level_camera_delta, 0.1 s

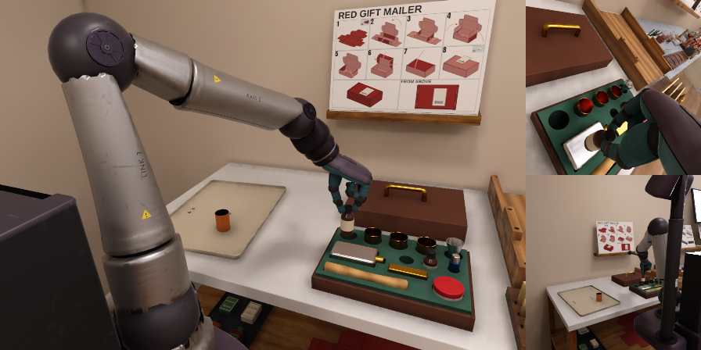R 162 362 656, -1 100 0, 100 1 6, 5, tips 15 32 124, 16 60 126, 7 45 63, -10 43 56, -22 42 51. Base. Camera 521, -3 39 92, 100 7 0

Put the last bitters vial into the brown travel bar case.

R569503478500500499495t501512497i502488496m500500500r500500500l501500500 B500500500
